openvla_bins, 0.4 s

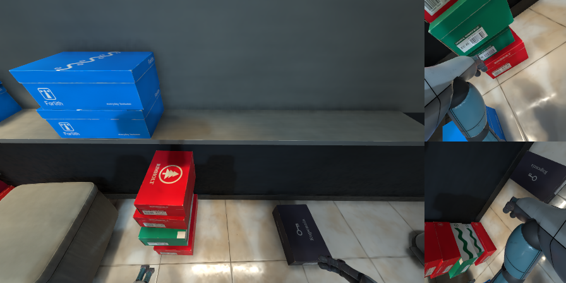R 315 390 426, -94 1 34, 34 5 94, 119, tips 21 -44 130, 30 160 131, 6 160 131. L -273 643 616, 0 83 55, 0 55 -83, 119, tips 21 44 130, 29 -160 130, 5 -160 132. Base. Head 0 42. Camera 1101, 0 -74 -67

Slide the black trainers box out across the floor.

128 128 128 128 128 128 255 128 128 128 128 128 128 128 128 128 128 128 128 128 128 128 255 128 128 128 128 128 128 128 128 128 116 134 128 128 128
